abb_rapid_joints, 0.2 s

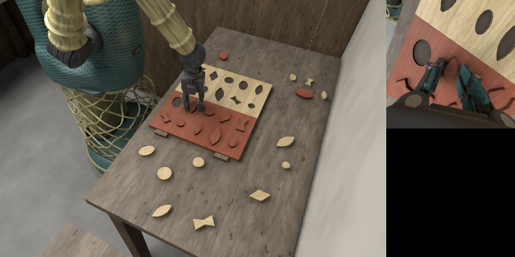R joints 157 6 16 130 -22 -31 103, 546 -128 42, 0 0 -100, 95 32 0, 39. Torso joints 476. Base. Camera 906 -813 852, -29 55 -78, 88 47 0
MoveAbsJ [157.2,5.5,15.8,130.2,-21.6,-30.6,102.7], vmax, fine, tool0;
g_MoveTo 38.8;
Set_torso [476.3];
Set_base [0.0,0.0,0.0];

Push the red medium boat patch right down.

MoveAbsJ [158.0,6.0,16.1,129.8,-21.3,-32.0,102.0], vmax, fine, tool0;
Set_base [0.2,0.0,0.0];
